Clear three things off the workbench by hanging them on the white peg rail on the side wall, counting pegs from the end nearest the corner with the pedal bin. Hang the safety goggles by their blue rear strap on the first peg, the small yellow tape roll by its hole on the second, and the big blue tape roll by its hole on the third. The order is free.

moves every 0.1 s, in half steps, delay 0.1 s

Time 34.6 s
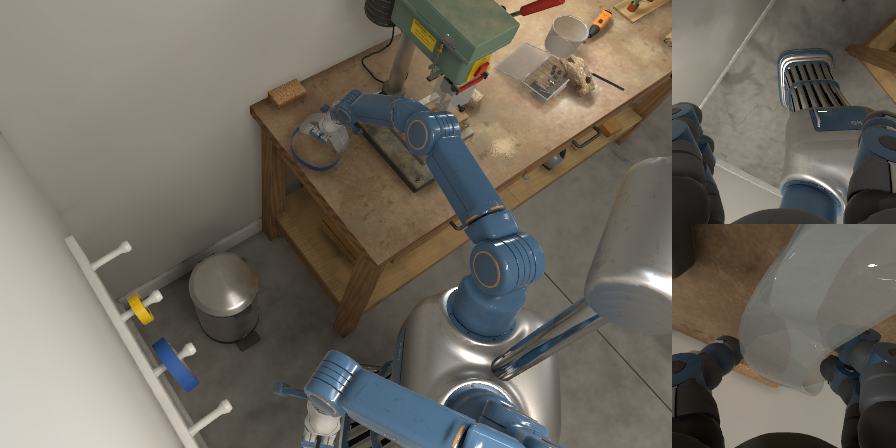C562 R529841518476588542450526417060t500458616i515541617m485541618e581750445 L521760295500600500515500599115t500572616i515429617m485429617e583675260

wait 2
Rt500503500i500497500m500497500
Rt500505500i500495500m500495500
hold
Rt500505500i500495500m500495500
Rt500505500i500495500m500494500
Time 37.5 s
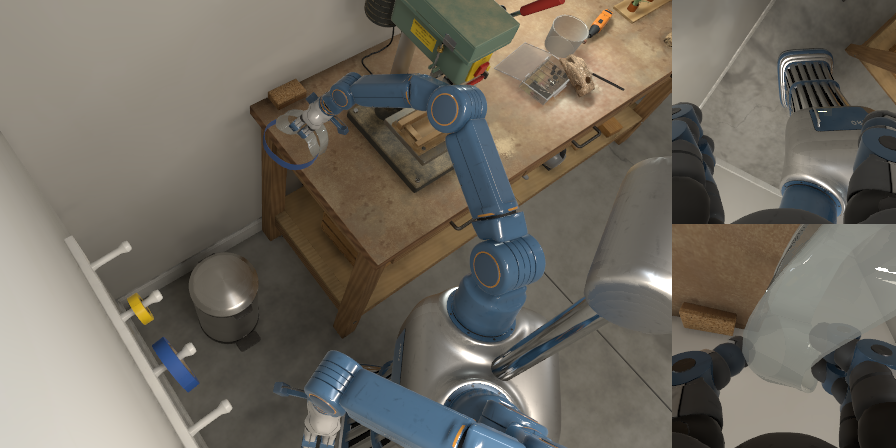C562 R509811490455587519444489418041t500466615i515528617m485534617e586722441 L521760295500600500515500599115t500572616i515429617m485429617e583675260

R442482413474504524500
R442482413474504524500
R440482414476504523500
R439482412476504523500
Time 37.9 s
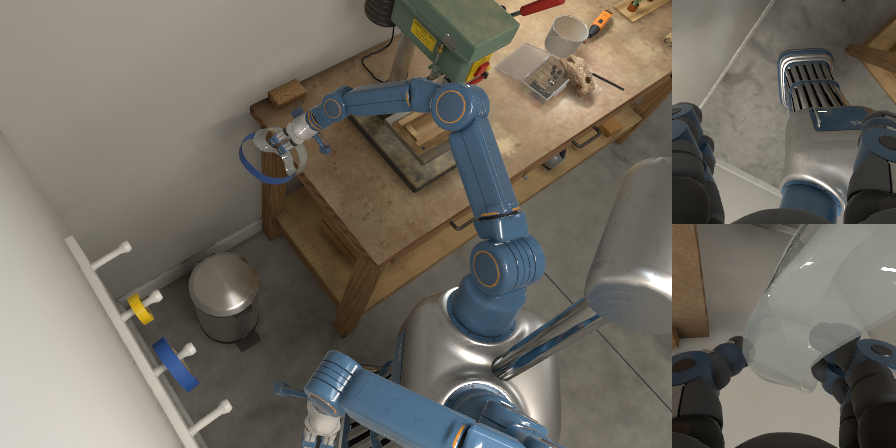C562 R498807474442581507445467423041t500466615i515528617m485534617e587721440 L521760295500600500515500599115t500572616i515429617m485429617e583675260

R441482412474504524500
R442482413474504524500
R443482415474504524500
R442482413474504524500
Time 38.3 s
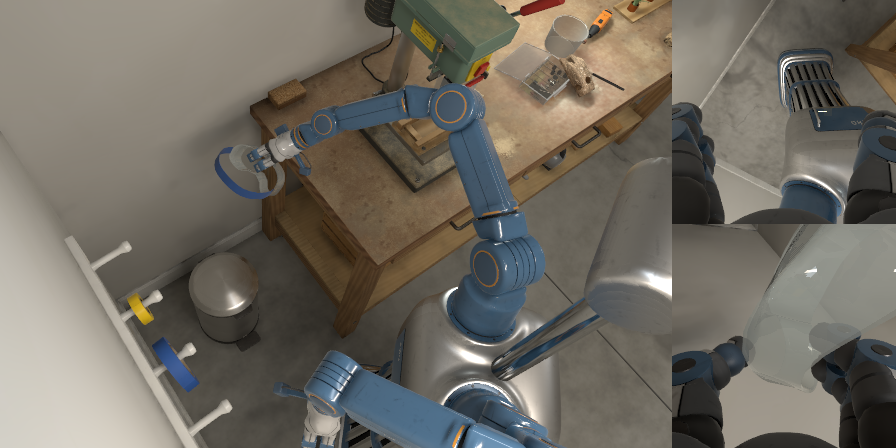C562 R483803452427568493451442435041t500466615i515528617m485534617e586725442 L521760295500600500515500599115t500572616i515429617m485429617e583675260

R440482414476504523500
R439480412477504524500
R441480412475504525500
R442482413474504524500
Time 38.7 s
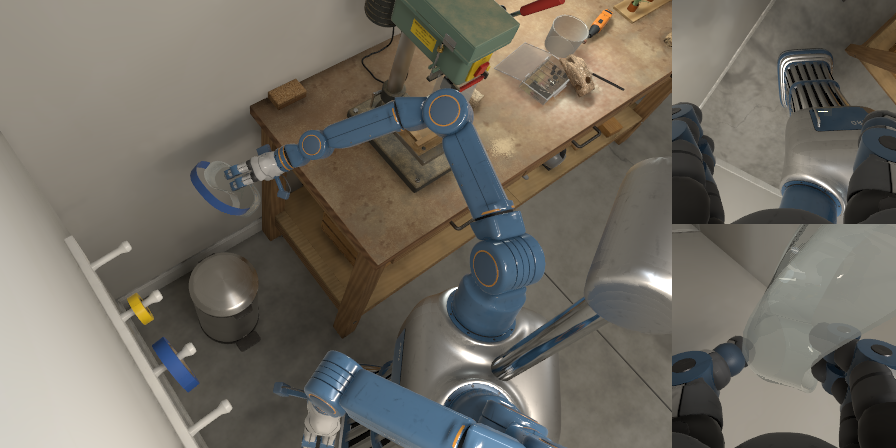C562 R469799433416552485461423449041t500466615i515528617m485534617e583734443 L521760295500600500515500599115t500572616i515429617m485429617e583675260

R440482414474504524500
R441482412476504523500
R442482413476504523500
R442482413475504525500
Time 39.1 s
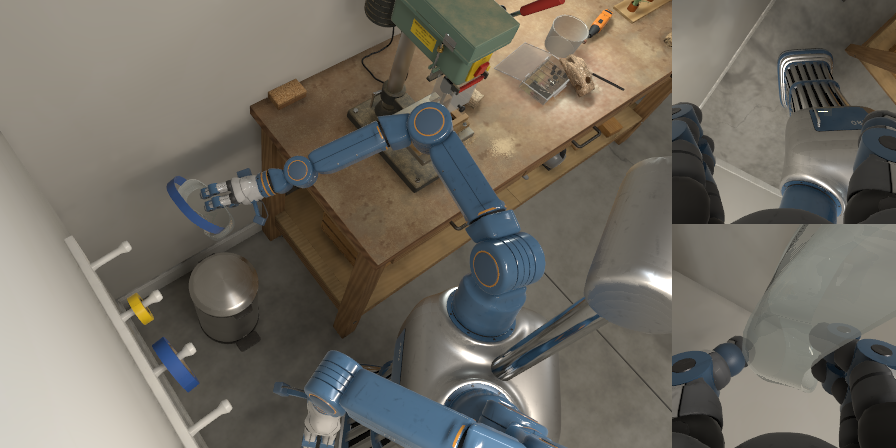C562 R458796416409536480473411464041t500466615i515528617m485534617e578744443 L521760295500600500515500599115t500572616i515429617m485429617e583675260

R442484413475504525500e458606475
R443484415476504523500e457604464
R446482420478504522500e458600455
R454484430481504520500e463590450
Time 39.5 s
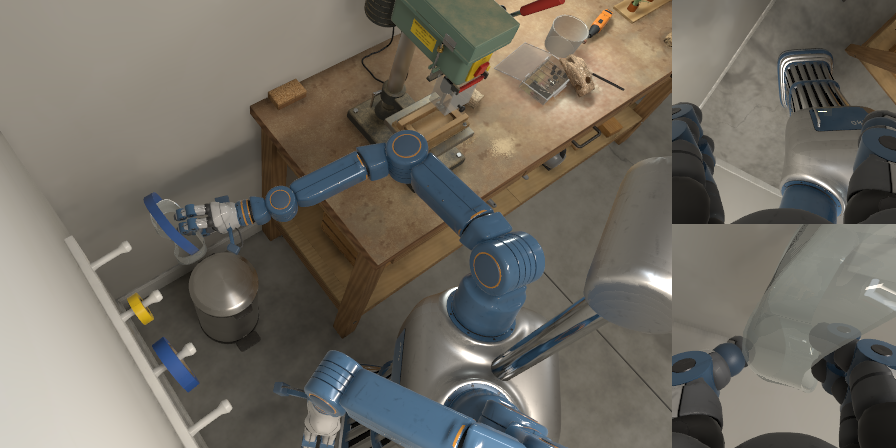C562 R443792396403513478490402484041t500466615i515528617m485534617e567770435 L521760295500600500515500599115t500572616i515429617m485429617e583675260

R464488444486502515500e469572453
R476492461488502511500e478552462
R488496479e487528477
hold
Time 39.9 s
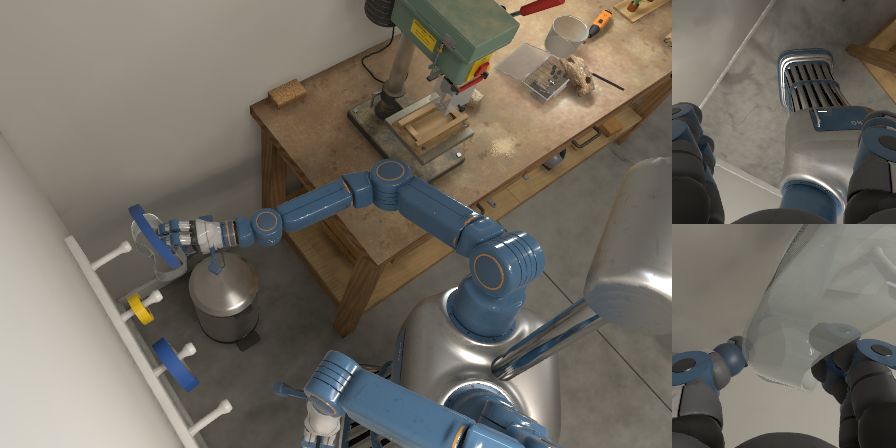C562 R437790387402503479498400492041t500466615i515528617m485534617e562781427 L521760295500600500515500599115t500572616i515429617m485429617e583675260

R502498499
hold
hold
hold
R483500486
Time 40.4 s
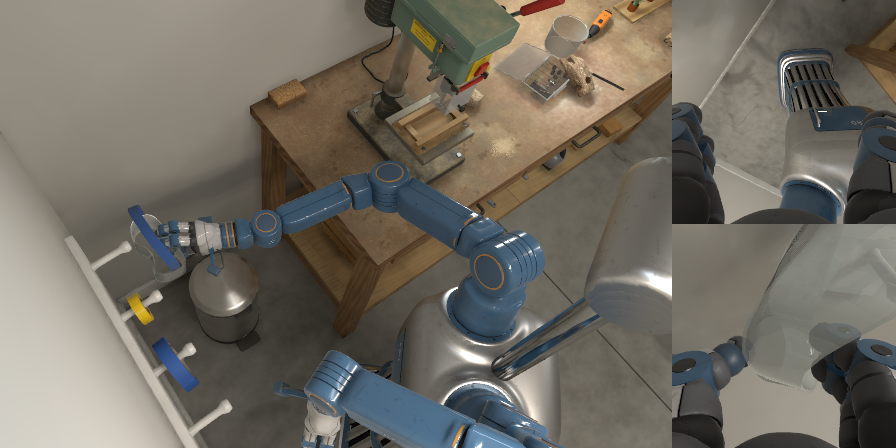C562 R437790387402503479498400492041t500466615i515528617m485534617e562782427 L521760295500600500515500599115t500572616i515429617m485429617e583675260

R464500472503502501500
R452500460504502500500
R446502457504502500500
R451512461504502500500
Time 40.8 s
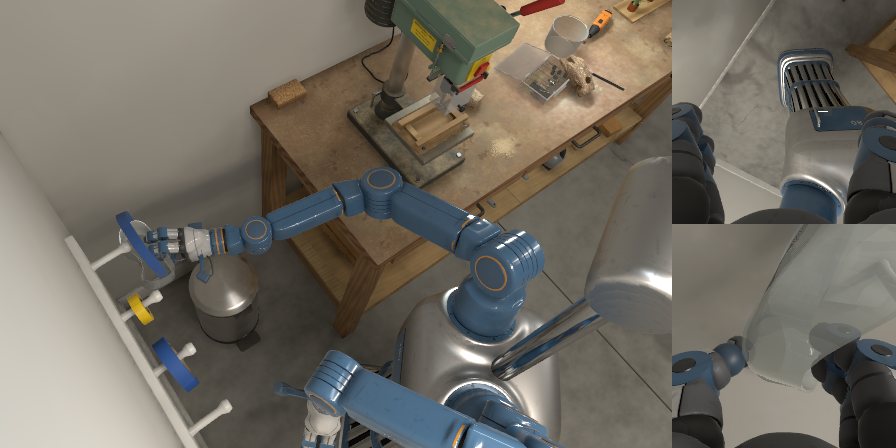C562 R429790380402504480498401490041t500466615i515528617m485534617e552781417 L521760295500600500515500599115t500572616i515429617m485429617e583675260

R463520470
R480524484
R493524492500502500500
R500516500
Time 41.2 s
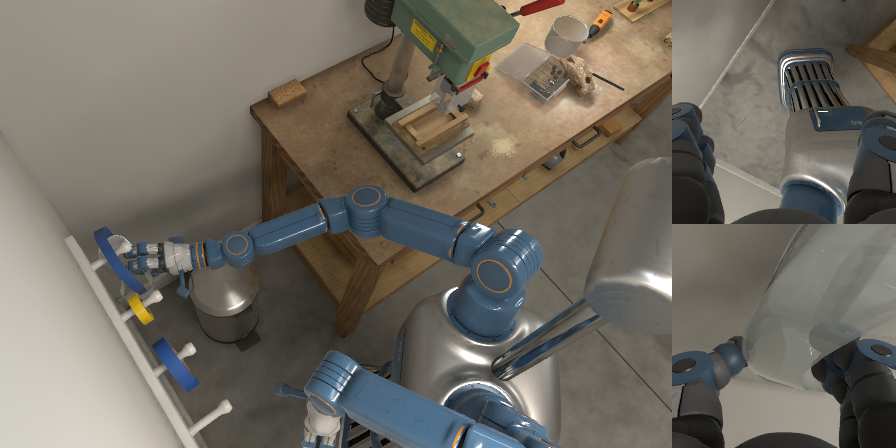C562 R422795375402504481498401489041t500466615i515528617m485534617e548785409 L521760295500600500515500599115t500572616i515429617m485429617e583675260

hold
R501506502
hold
R500500500500500500500
hold
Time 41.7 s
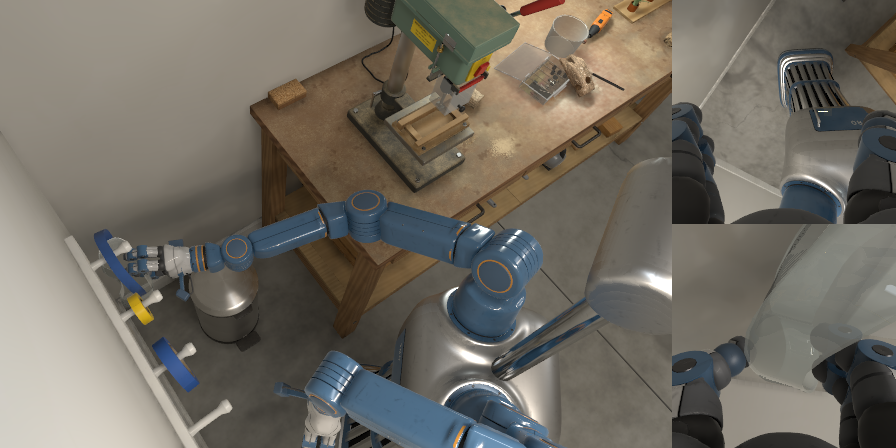C562 R422796374402504481498401489041t500467615i515528617m485534617e548785408 L521760295500600500515500599115t500572616i515429617m485429617e583675260

hold
hold
R500498500
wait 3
Rt500505499m499492498
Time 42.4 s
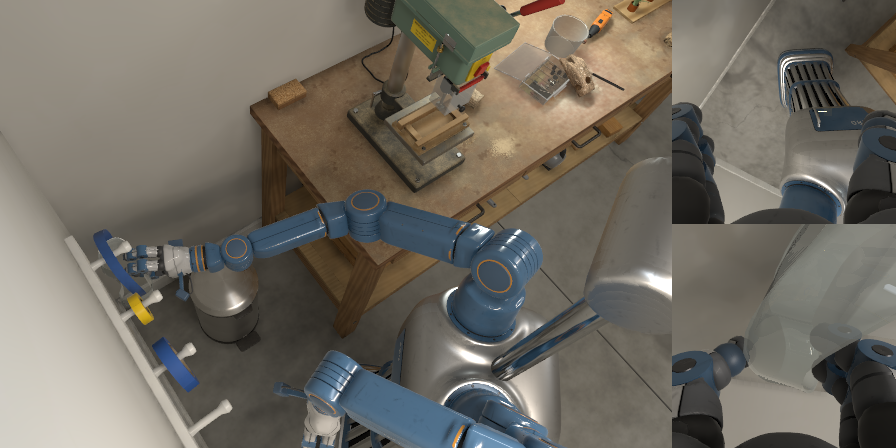C562 R422796374402504481498401489041t500467615i515528617m485534617e548785408 L521760295500600500515500599115t500572616i515429617m485429617e583675260

R502500499t500502500i500496499m499496499
Rt500500499i500501500m500501500
Rt500499500
Rt500499500i500502500m500502500
Rt500498500i500502500m500502500
Rt500497500i500503500m500504500
Rt500492500i500512499m500508500
Rt500494500i500510499m500506500
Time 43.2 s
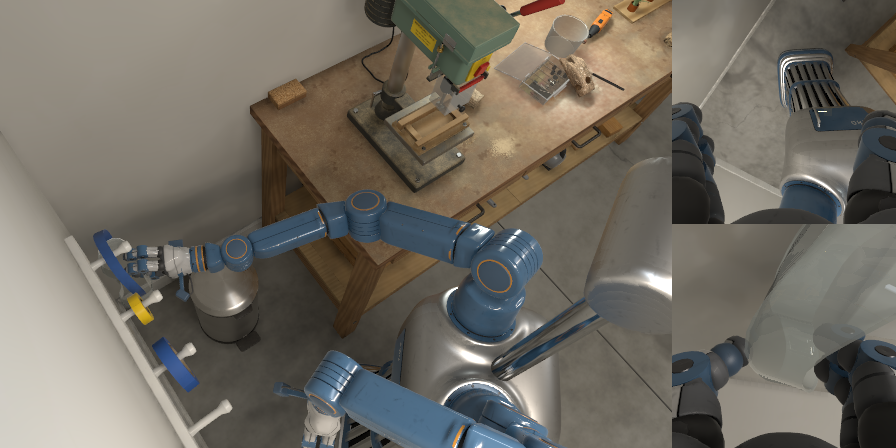C562 R422796374402504481498401489047t500464615i515531618m485537617e548785408 L521760295500600500515500599115t500572616i515429617m485429617e583675260

Ri500508500m500503500
Rt500497500
Rm500499500
hold
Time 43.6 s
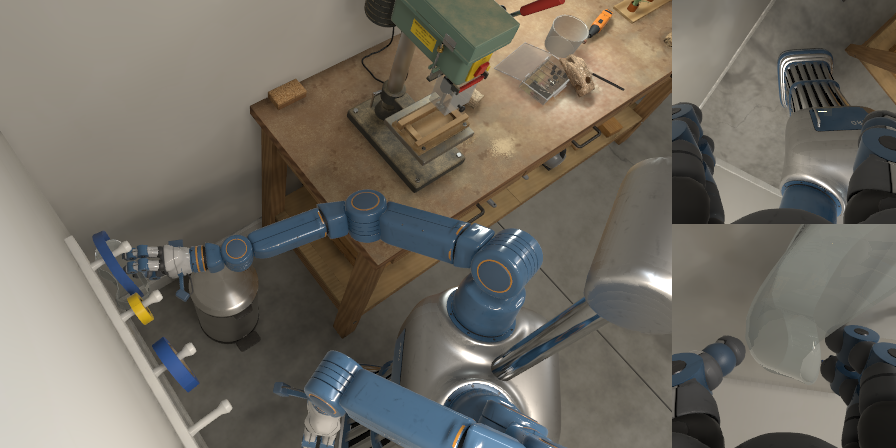C562 R422796374402504481498401489060t500458615i515540618m485542617e548785408 L521760295500600500515500599115t500572616i515429617m485429617e583675260

R509500504
R523502508502500499500
R538502511
R553500509
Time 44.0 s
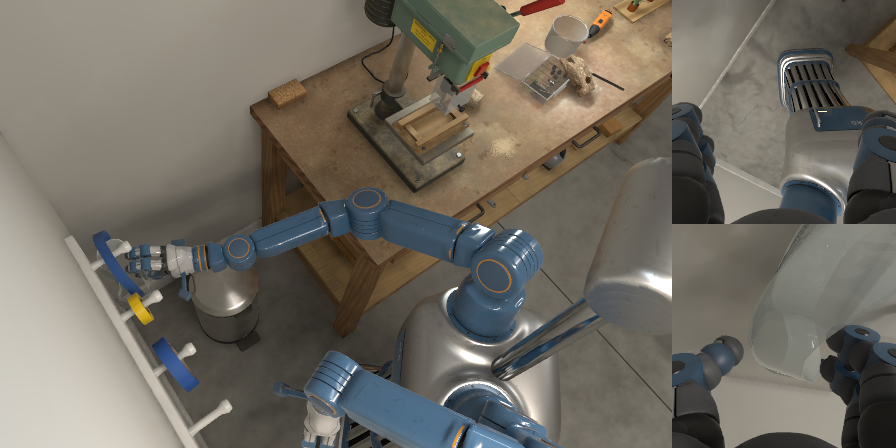C562 R424796375402504481498401488060t500457615i515541618m485541617e550785411 L521760295500600500515500599115t500572616i515429617m485429617e583675260

R567498513
R577496514
R577496514e555504554
R567496513
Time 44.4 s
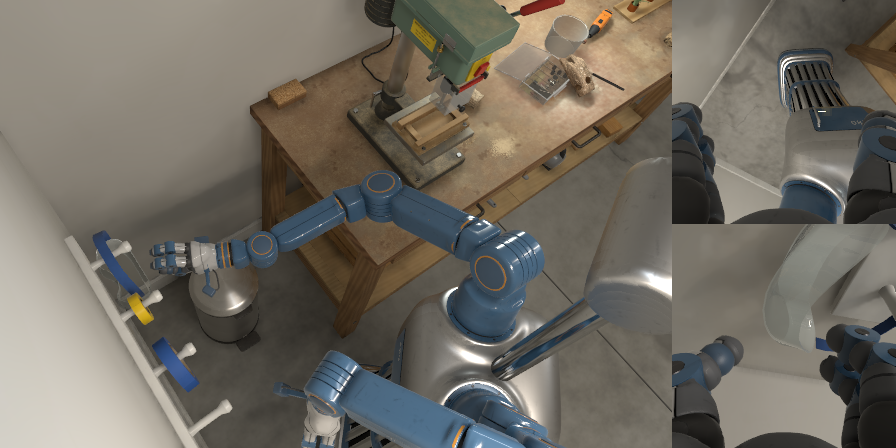C562 R438796378402505481498401488060t500457615i515541618m485541617e559784423 L521760295500600500515500599115t500572616i515429617m485429617e583675260

R554496511
R541496507
R524498505
hold
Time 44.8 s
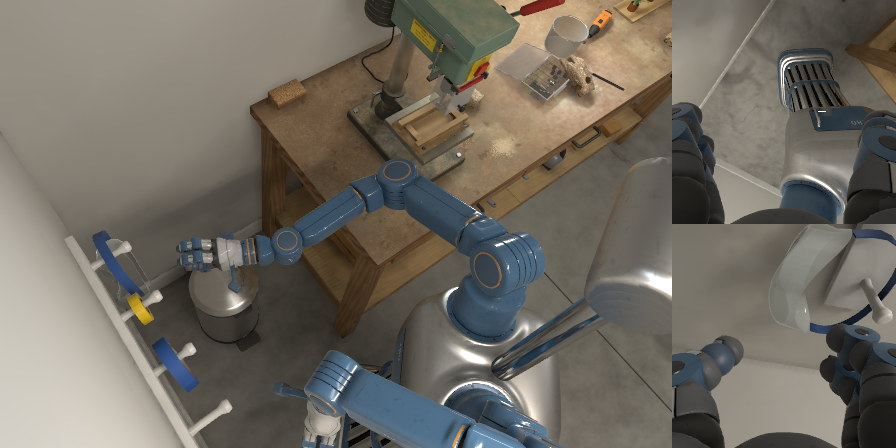C562 R451795380402505481498401488060t500457615i515541618m485541617e569784432 L521760295500600500515500599115t500572616i515429617m485429617e583675260

R502500499
hold
hold
hold
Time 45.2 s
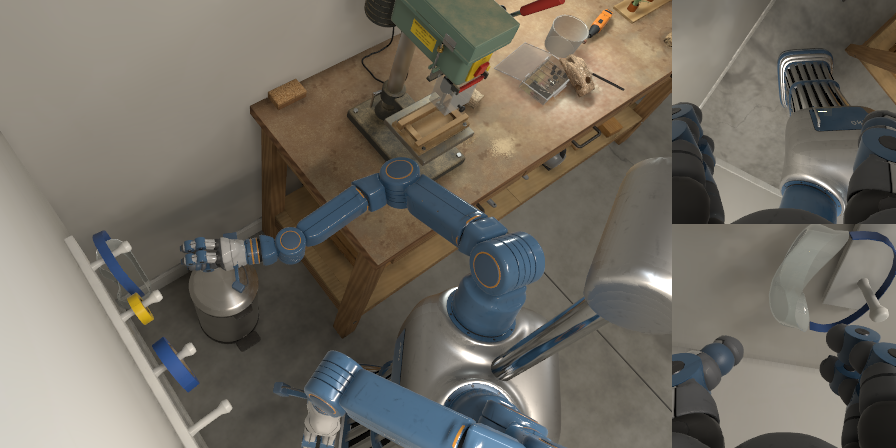C562 R451795380402505481498401488060t500457615i515541618m485541617e569784432 L521760295500600500515500599115t500572616i515429617m485429617e583675260

hold
hold
hold
hold
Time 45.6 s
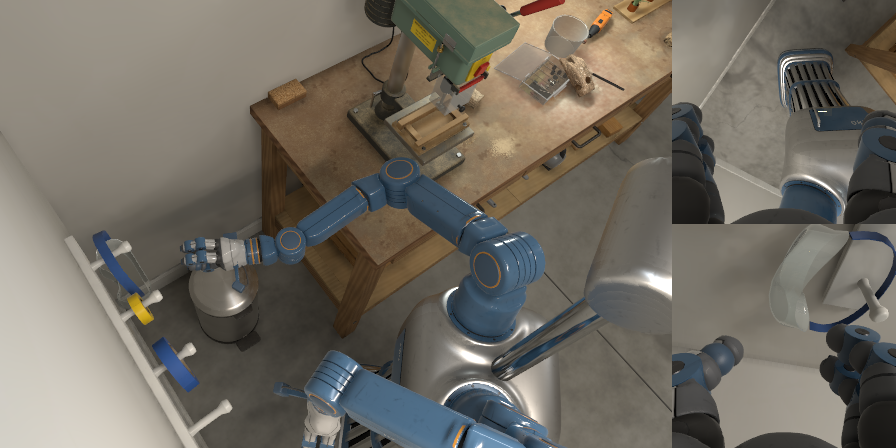C562 R451795380402504481498401488060t500457615i515541618m485541617e569784432 L521760295500600500515500599115t500572616i515429617m485429617e583675260

hold
hold
hold
hold
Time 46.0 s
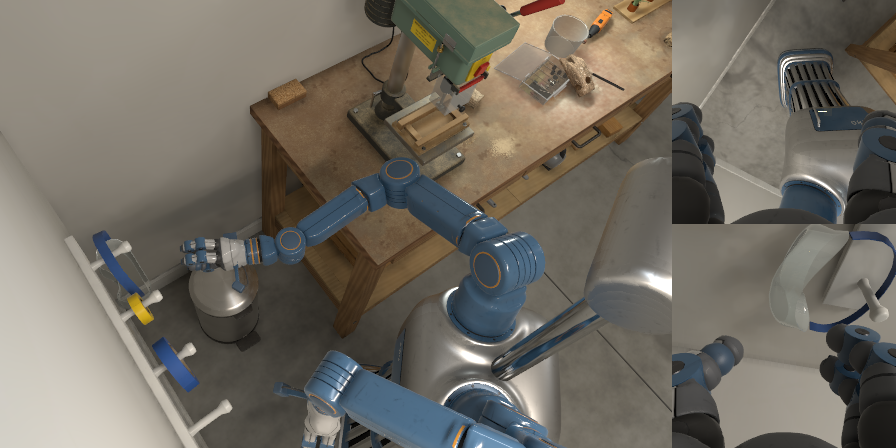C562 R451795380402504481498401488060t500457615i515541618m485541617e569784432 L521760295500600500515500599115t500572616i515429617m485429617e583675260

done
